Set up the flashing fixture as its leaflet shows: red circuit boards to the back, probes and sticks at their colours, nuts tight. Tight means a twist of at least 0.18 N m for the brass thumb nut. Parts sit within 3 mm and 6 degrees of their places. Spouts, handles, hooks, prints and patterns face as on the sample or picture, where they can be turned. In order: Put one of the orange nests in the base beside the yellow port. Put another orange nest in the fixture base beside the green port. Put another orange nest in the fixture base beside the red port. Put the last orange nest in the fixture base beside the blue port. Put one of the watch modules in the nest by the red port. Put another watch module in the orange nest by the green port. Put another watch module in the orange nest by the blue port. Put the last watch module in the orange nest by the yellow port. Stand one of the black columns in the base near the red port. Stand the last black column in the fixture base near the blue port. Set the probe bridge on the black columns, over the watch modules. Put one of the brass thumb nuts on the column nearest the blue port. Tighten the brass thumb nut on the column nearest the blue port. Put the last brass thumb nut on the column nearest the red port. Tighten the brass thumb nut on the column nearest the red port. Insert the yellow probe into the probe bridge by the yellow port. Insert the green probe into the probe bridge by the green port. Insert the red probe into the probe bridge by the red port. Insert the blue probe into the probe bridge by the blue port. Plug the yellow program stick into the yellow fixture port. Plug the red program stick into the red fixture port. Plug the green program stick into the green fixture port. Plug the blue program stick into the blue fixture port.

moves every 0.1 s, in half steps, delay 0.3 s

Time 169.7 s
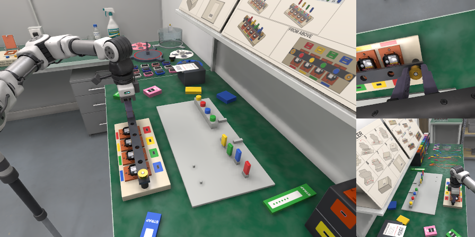C536 R454611409499600499487501599023e375567449

R502500500500504498500
hold
hold
hold
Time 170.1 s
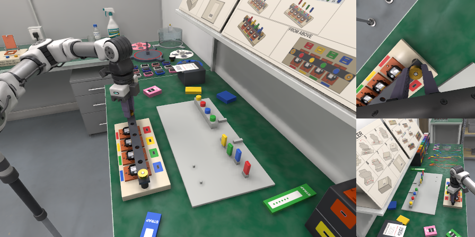C536 R454611409500600500527500596033e376569449

hold
R500500500500452500500
R500500500500406500500
R500500500500388500500
R500500500500388500500
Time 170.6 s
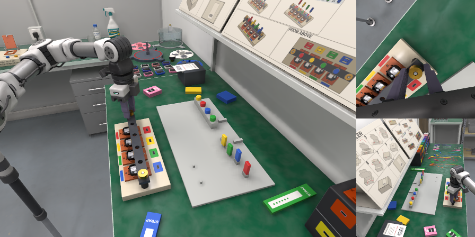C536 R454611409500600500523500597033e375568449

R500500500500388500500
R500500500500388500500
R500500500500388500500e493464495
R500500500500386498500
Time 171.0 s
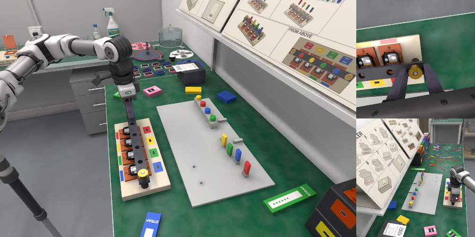C536 R454611409500600500444500583033e374562449

R500500502500386498500
R500498502498388500500
R500498500498388500500
R500500500500388500500
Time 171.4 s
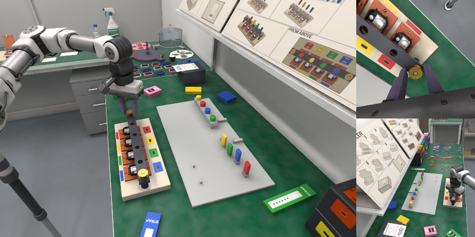C536 R454611409500600501401500512033e373555447

R500500500500388500500
R500500500500388498500e496492497
R500500500500386498500
R500500500500386500500e500500500
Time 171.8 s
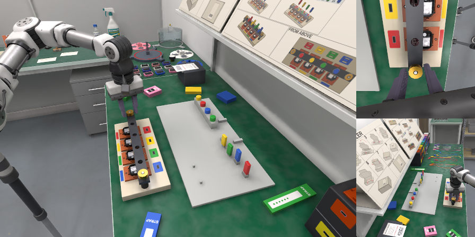C536 R454611409500600500425500434033e372547445

R500500500500388500500e500504502
R500500500500388498500e500502500
R500500500500388498500e498504502
R500500500498388500500
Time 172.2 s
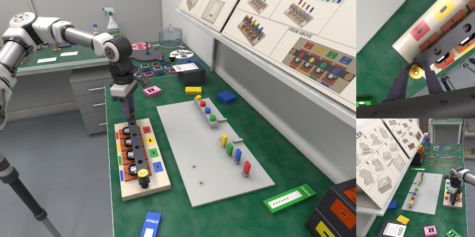C536 R454611409500600500500500400033e372547445

R500500500498388500500e500506502
R500500500500386500500e502502500
R500500498500386500500e502498498
R500500500500388500500e502500500
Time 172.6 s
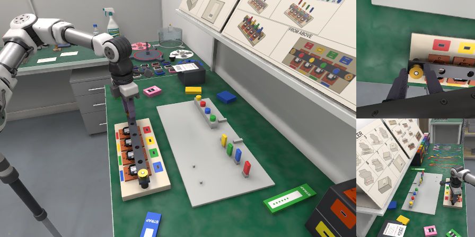C536 R454611409500600500574500433033e372547445

R500500500500388500500
R500500500500396500481
R500500500500434500500
R500500500500476500500
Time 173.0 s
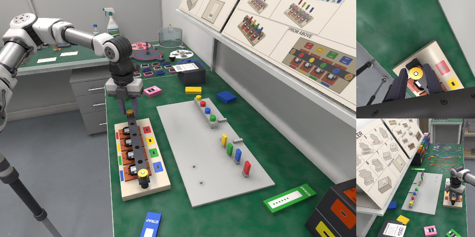C536 R454611409500600500599500512033e372546445

hold
hold
hold
hold
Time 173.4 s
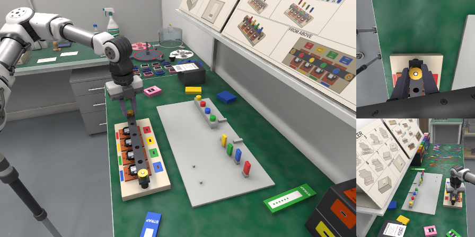C536 R454611409500600500587500550023e372542443

hold
R500500500500546500500e501524508
R500500500500592500500
R500500500500610500500
R500500500500610500500
R500500500500610500500
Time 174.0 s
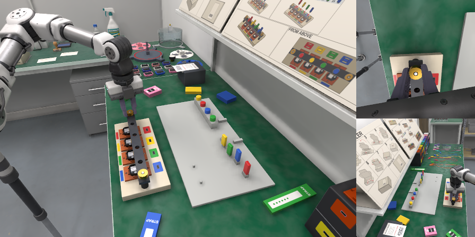C536 R454611409500600500596500528023e372547445

R500500500500612500500e504540511
R498500500500612500500
R498500500500610500500
R498500500500610500500
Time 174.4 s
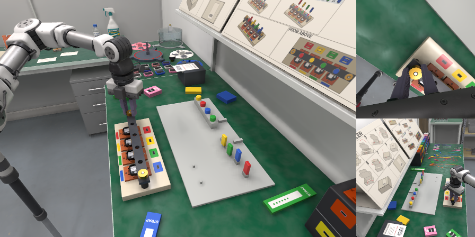C536 R454611409500600500586500448023e373555447

R498500500500612500500
R498500500500612500500
R498500502500610500500e505536505
R498500502500610500500
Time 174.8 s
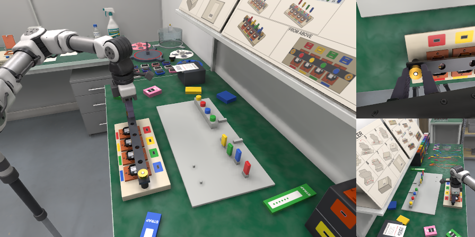C536 R454611409500600499519499402023e374561449

R498500502500612498500e500520502
R498500502500612498500e494492499
R498500502500610500500
R500500502502610500500
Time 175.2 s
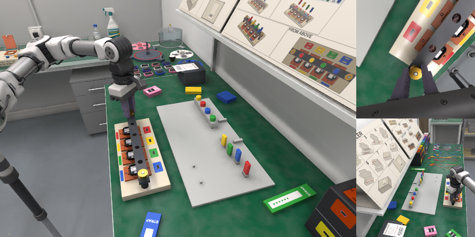C536 R454611409500600499440499420023e375567449

R500500502502610500500e500494500
R500500502502610500500e496482499
R499500504502612498500
R499500504500612498500e500508500
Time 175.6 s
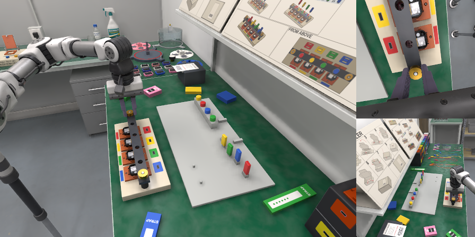C536 R454611409500600499400500491023e375567449

R500500502500608500500e498484498
R502500502500592498500
R502500502500572498500
R502500502500552498500
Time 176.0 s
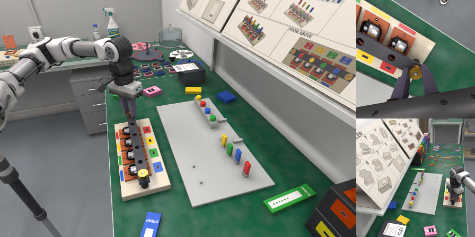C536 R454611409499600499426500567023e375566449

R502500502500536498500
R502500502500520498500
hold
hold
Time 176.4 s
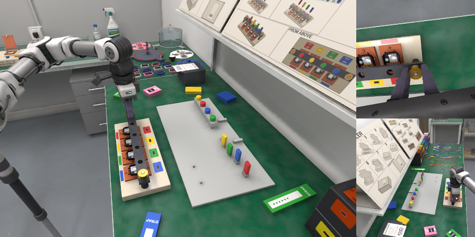C536 R454611409499600499466501594023e375567449

R502500502500502500510
R502500502500502500508
hold
hold
R500498500
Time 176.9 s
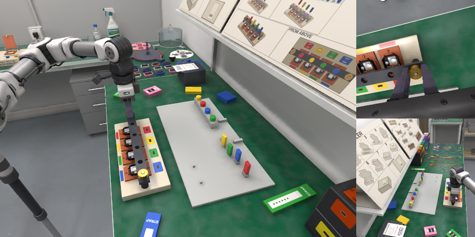C536 R454611409499600499471501596023e375568449

R500486500
R500472500e498476498
R506464503500500498500e499456494
R517462509e499446492
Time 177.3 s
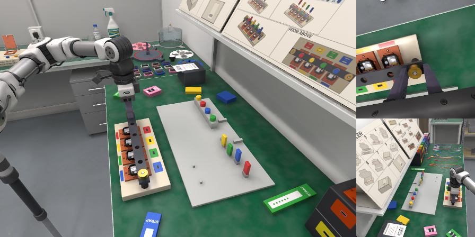C536 R454610409500600499472501596031e375567449

R537468519503500494500e514460492
R557478531504500491500
R581492545504500487500
R602502555505500485500
